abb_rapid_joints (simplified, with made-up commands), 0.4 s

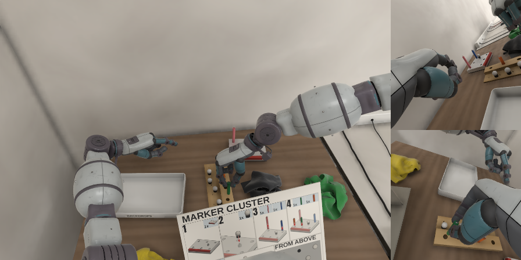R joints 101 34 -116 99 97 -26 -5, 612 28 121, -19 8 -98, 43 90 -1, 0, tips 21 44 153, 24 71 155, 9 56 79. L joints 55 26 -16 54 96 -77 -83, 824 250 120, 16 -47 -87, -27 83 -49, 0, tips 44 -96 117, 40 -136 150, 8 -50 80. Torso joints 530. Base. Camera 28 240 931, 73 -14 -66, -24 -97 -6
T_ROB_R: MoveAbsJ [100.7,34.1,-116.2,99.3,97.3,-25.6,-4.7], v10, fine, tool0;
T_ROB_R: g_MoveTo 0.0;
T_ROB_R: Set_thumb [21.3,44.1,152.8];
T_ROB_R: Set_index [24.5,70.9,154.6];
T_ROB_R: Set_middle [9.0,55.5,79.2];
T_ROB_L: MoveAbsJ [54.7,26.1,-15.8,54.5,95.5,-76.6,-82.9], v10, fine, tool0;
T_ROB_L: g_MoveTo 0.0;
T_ROB_L: Set_thumb [44.1,-95.5,117.1];
T_ROB_L: Set_index [39.8,-136.4,149.5];
T_ROB_L: Set_middle [7.7,-50.0,80.1];
Set_torso [530.2];
Set_base [0.0,0.0,0.0];

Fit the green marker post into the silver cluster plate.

T_ROB_R: MoveAbsJ [103.6,36.3,-117.7,99.4,92.4,-24.2,6.7], v150, fine, tool0;
T_ROB_R: g_MoveTo 0.5;
T_ROB_R: Set_thumb [22.4,54.9,149.5];
T_ROB_R: Set_index [26.0,59.9,151.3];
T_ROB_R: Set_middle [9.0,55.6,79.1];
T_ROB_L: MoveAbsJ [54.7,26.0,-15.8,54.3,95.5,-76.6,-83.0], v10, fine, tool0;
T_ROB_L: Set_thumb [44.0,-95.4,117.1];
T_ROB_L: Set_index [39.7,-136.2,149.6];
T_ROB_L: Set_middle [7.7,-50.0,80.0];
